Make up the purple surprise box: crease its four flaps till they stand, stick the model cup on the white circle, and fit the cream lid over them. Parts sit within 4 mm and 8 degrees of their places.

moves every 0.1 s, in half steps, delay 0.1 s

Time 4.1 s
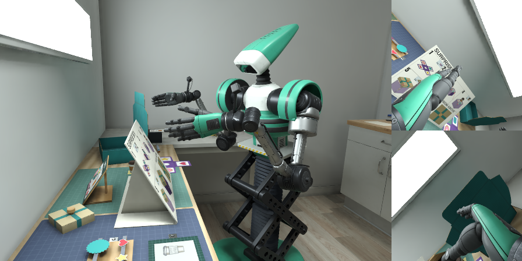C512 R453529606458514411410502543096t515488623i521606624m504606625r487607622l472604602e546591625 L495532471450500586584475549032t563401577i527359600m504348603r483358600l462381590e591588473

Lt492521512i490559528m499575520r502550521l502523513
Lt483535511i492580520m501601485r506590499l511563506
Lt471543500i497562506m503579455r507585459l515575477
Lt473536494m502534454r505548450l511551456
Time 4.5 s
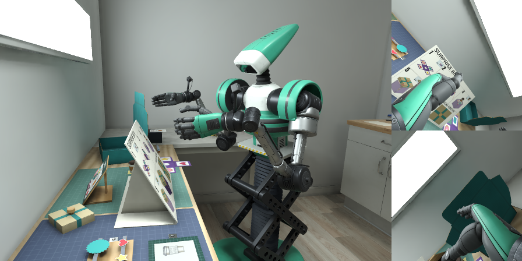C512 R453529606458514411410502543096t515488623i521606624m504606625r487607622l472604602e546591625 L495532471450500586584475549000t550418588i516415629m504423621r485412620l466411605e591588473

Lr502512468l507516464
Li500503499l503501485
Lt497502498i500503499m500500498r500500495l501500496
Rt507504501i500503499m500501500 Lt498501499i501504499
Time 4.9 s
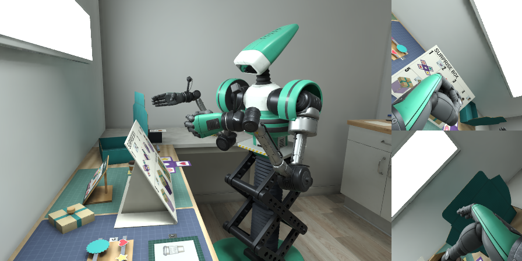C512 R453529606458514411410502543096t515488623i521606624m504606625r487607622l472604602e546591625 L495532471450500586584475549000t524454582i516447626m506457575r490460570l477461561e591588473

Rt537527501i501509496m500509499r500504499 Lt499501499
Rt558557487i503525486m500522495r499513495l497504497 Lt499501499i500502499r500500499
Rt550581467i505530479m500539482r497528485l494509493 Lt499501499
Rt510587453i505527478m500535479r496531480l490516486
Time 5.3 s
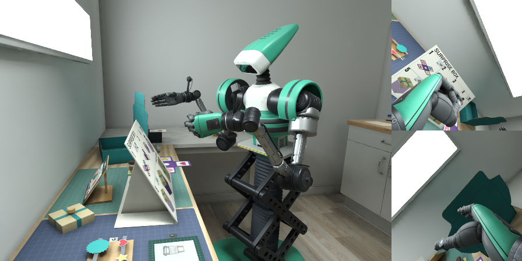C512 R453529606458514411410502543089t553513623i522615620m504617624r487612620l471605602e546591625 L495532471450500586584475549000t523455581i517452625m506456574r490460566l478462560e591588473

Rt485561464i503516485r496521484l491516485 Li500501500
Ri501505494l494508492 Lt499500500
Rt489509496i499500500m501500500 Li500501500
Rt495494506i493474520m500478515r500489509l499499501 Li500499500
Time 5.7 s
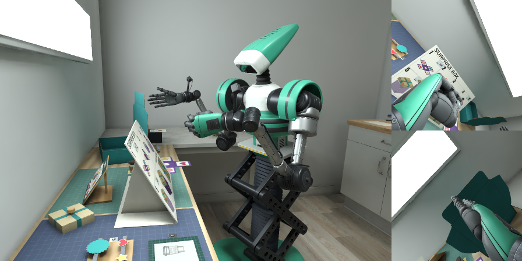C512 R453529606458514411410502543032t563599577i527641600m504651604r483642601l462619590e546591625 L495532471450500586584475549000t522456581i517453624m506456574r490460566l478462560e591588473

Rt491479512i490441528m500425517r503447521l502477513
Rt482465511i492420520m501400482r506409498l511438506
Rt470456500i497438506m502422455r507415458l515425477 Li500498501
Rt473464494m502468456r505454448l511449456 Li500498501
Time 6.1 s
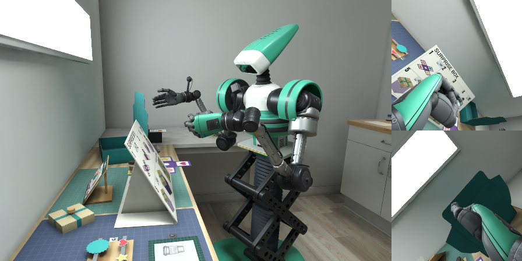C512 R453529606458514411410502543000t550582588i516585629m504576619r486586620l466590605e546591625 L495532471450500586584475549000t521456580i518454624m506456574r490460566l478462560e591588473

Rm501494480l507483464
Rt493492495i500497499m500499494l503499485
Rt496497497i500497499r500500496l501500495
Rt497498498i501496499m500500499 B499500496
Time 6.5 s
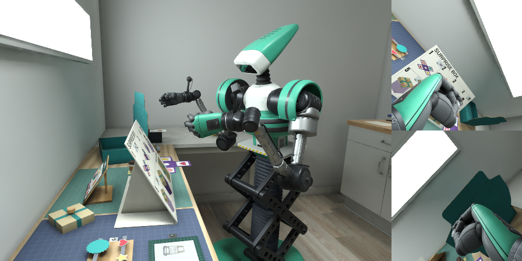C512 R453529606458514411410502543000t524546582i516553626m506544575r490540568l477538562e546591625 L495532471450500586584475549000t521456581i518452625m506456574r490460566l478462560e591588473

Rt498498499 B498500485
Ri500499500 B497500470
Ri500499500 B495500456
B493500444
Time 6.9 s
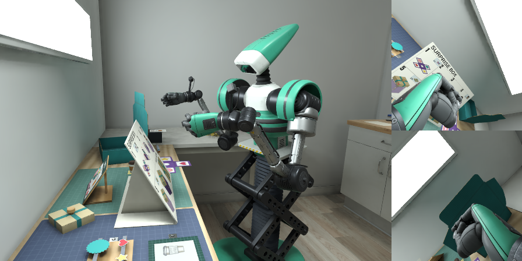C512 R456529612454514413412502547000t521544580i517549625m506544574r490540566l478538559e549591627 L492532476454500589586475545000t521456581i518452625m506456574r490460566l478462560e588588474

B492499435
B491499428
B490500425
B490500426
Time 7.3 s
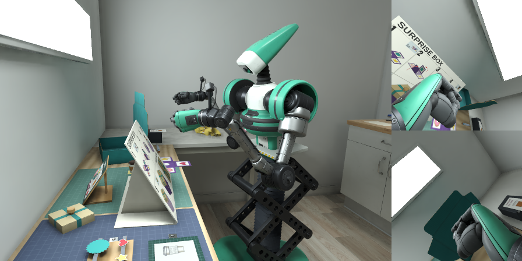C512 R470529637439514422422502562000t521544580i518547624m506544574r490540566l478538559e565591635 L481532497470500596592475529000t521456581i518452625m506456574r490460566l478462560e575588477

R502498498 B491500430
B492500437
B494500447
B496500460
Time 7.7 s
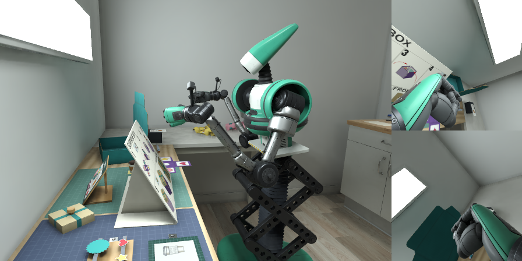C512 R492529661424514436436502577000t521544580i518547624m506544574r490540566l478538559e584591640 L475532522490500600596475509000t521456581i518452625m506456574r490460566l478462560e562588483

B497500475
B498500489
hold
hold
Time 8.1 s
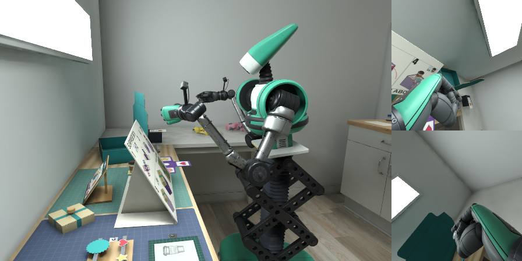C512 R502529669419514443442502582000t521544580i518547624m506544574r490540566l478538559e592591641 L473532532499500600597475502000t521456581i518452625m506456574r490460566l478462560e557588487

hold
hold
hold
R477506480513488502500 L502518506483496505500
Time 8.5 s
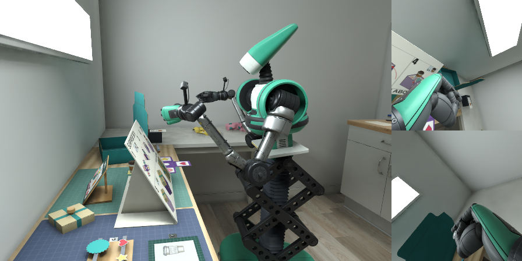C512 R502529669419514443443502582000t521544580i518547624m506544574r490540566l478538559e592591641 L473532532499500600597475501000t521456581i518452625m506456574r490460566l478462560e557588487

R450512457526476505500 L504538513465490510500
R430518439536468508500 L503550518457488511500
R423520431540464509500 L503552518457486511500
R420524421545462512500 L503552518455486511500
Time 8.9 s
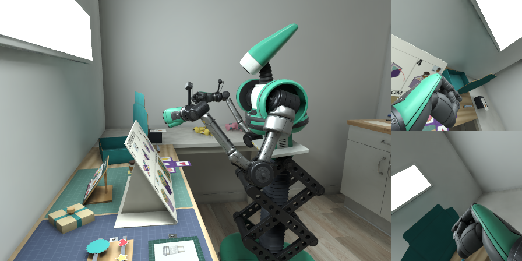C512 R492533660430524433429485569000t521544580i518547624m506544574r490540566l478538559e589591643 L473541534491523597598482513000t521456581i518452625m506456574r490460566l478462560e560588483

R423528414546462514500 L504550520456488513500
R428534411546464516500 L504550522456488513500
R431538408546464516500 L504552522455488511500
R437544406547464517500 L504552522455486511500
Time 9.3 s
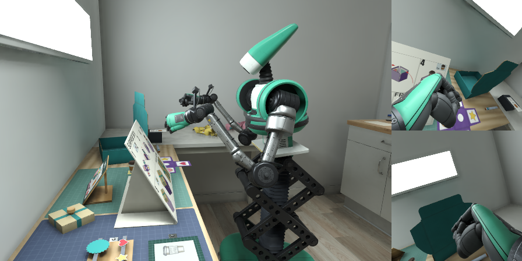C512 R476540641446541427417459538000t521544580i518547624m506544574r490540566l478538559e582589649 L473553538479551583597498525000t521456581i518452625m506456574r490460566l478462560e563588479

R443550406547466517500 L502552522455486511500
R449556407547466519500 L503552524455488511500
R455560405547466519500 L500554523456488513500
R462568407548466521500e461494501 L498554521456486513500
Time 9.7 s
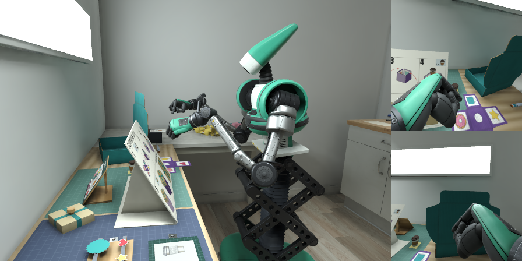C512 R465552622458560432418442499000t521544580i518547624m506544574r490540566l478538559e574586653 L473565542468573560594515532000t521456581i518452625m506456574r490460566l478462560e564588479

R468574412548468521500e462496497 L494554523455486511500
R475580416548468521500e467496495 L490554522455488511500
R482584424546468522500 L488556522456488513500
R487582435539472520500 L486554523456488513500
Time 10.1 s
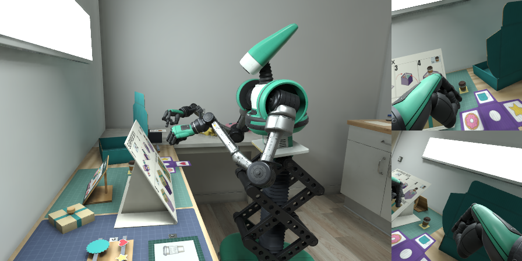C512 R459569604463576446432438460000t521544580i518547624m506544574r490540566l478538559e566585653 L471578545457585531588533532000t521456581i518452625m506456574r490460566l478462560e563588482

R491582448530478516500 L485554521455486511500
R494578466520486511500 L487550520460488512500
R497574482510492505500 L489548518464490511500
R498564494 L490542515467492510500
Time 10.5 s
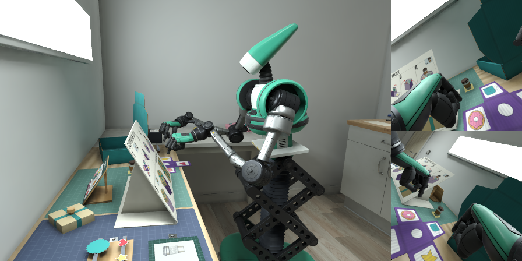C512 R457586596462582456445442439000t521544580i518547624m506544574r490540566l478538559e563585651 L468589548448585500582550527000t521456581i518452625m506456574r490460566l478462560e560589488

R499554498 L489534514473492508500
R500532500 L494520508485494505500
L499506502494498502500
R502500499
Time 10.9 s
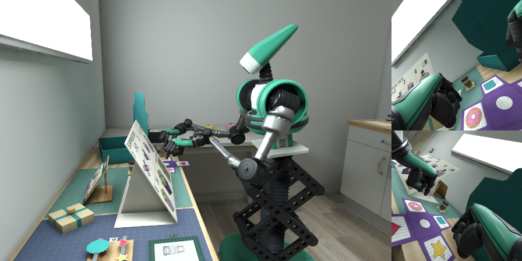C512 R457595595462582456446442439000t521544580i518547624m506544574r490540566l478538559e565587649 L466595550445582484579557523000t521456581i518452625m506456574r490460566l478462560e558589493

hold
L500500500
hold
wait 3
R499526502502500501500 L504526499
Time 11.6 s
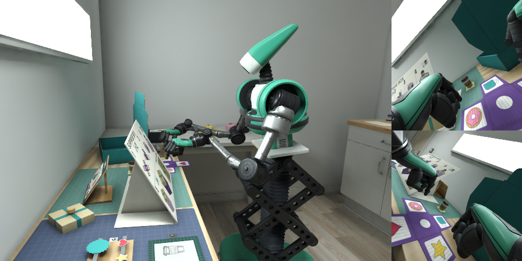C512 R457595595462582456446442439000t521544580i518547624m506544574r490540566l478538559e566587649 L466595550445582484579557522000t521456581i518452625m506456574r490460566l478462560e558589493

R500554506 L504552499e512504490
R501564504 L504562499e512504490
R501554502 L502552499
R501544502 L502544499
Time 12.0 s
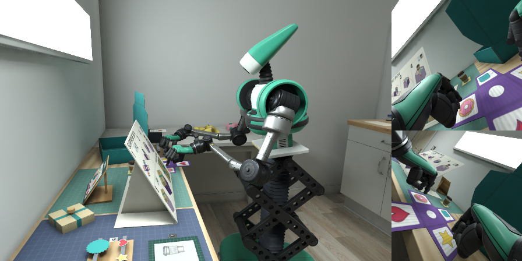C512 R457606596462582457446443438000t521544580i518547624m506544574r490540566l478538559e567588647 L467605549445582484579558522000t521456581i518452625m506456574r490460566l478462560e559590492

R501536502 L502534499
R500520500 L502520499
hold
Li500502499
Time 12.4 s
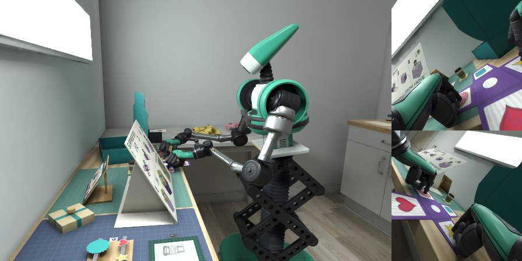C512 R457610596461582457447442438000t521544580i517548624m506544574r490540566l478538559e568589646 L467610549444581484578558522000t521456581i517450625m506456574r490460566l478462560e561590492

hold
Li500503499
R496508501 L499508502i499501500
R493506504 L500506506
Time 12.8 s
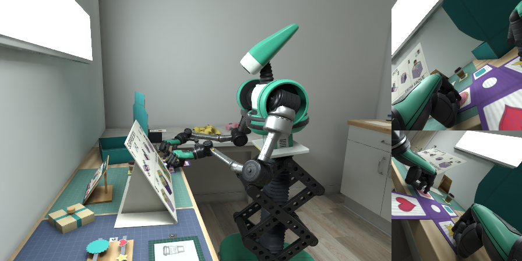C512 R457610596461582457447442438000t521544580i517548625m506544574r490540566l478538559e568589646 L467610550444581485578558522000t521456581i517449625m506456574r490460566l478462560e561590492

R486506510 L504504513i500504499
R480506516 L508504521i501507498
R477508519 L510504528
R475506522i499500500 L512504532i501507498
